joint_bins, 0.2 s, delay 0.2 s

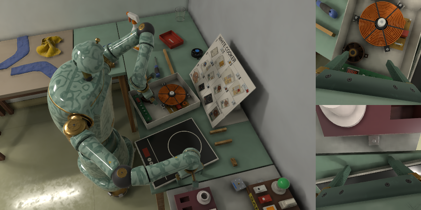R joints 99 42 -88 69 -127 105 -126, 633 -328 18, 4 -1 -100, -87 -49 -3, 110. L joints 136 17 -109 127 -111 106 103, 394 107 108, 23 32 -92, 59 -80 -14, 110. Torso joints 223. Base. Camera 570 -759 1159, -10 60 -79, 99 10 -5

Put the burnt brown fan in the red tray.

128 128 128 128 128 128 128 255 128 131 127 134 126 136 156 255 128 128 128 128
